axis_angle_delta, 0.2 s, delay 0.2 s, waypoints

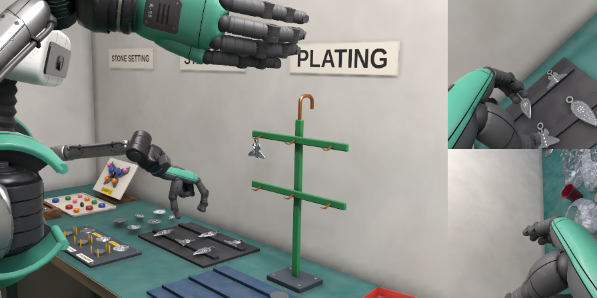R 338 -413 551, 97 24 -1, 23 -93 -27, 96, tips 15 -12 123, 21 106 124, 4 106 125, -13 107 122, -28 104 102. L 550 297 109, 14 2 -99, -99 -8 -14, 53, tips 15 -13 124, 24 -81 125, 6 -81 125, -10 -40 66, -22 -39 59. Base. Camera 28 -947 497, 44 88 -17, 90 -45 0

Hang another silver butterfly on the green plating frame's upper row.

right position: 0.0 0.0 0.0; rotation: 0.20 0.90 0.38 0.1
left position: 0.0 2.2 -4.8; rotation: -0.19 0.97 -0.13 6.1; gripper: 5.4; thumb: 0.0 0.0 0.0; index: 0.0 0.0 0.0; middle: 0.0 0.0 0.0; ring: 0.0 0.0 0.0; little: 0.0 0.0 0.0
base: 0.0 0.0 0.0
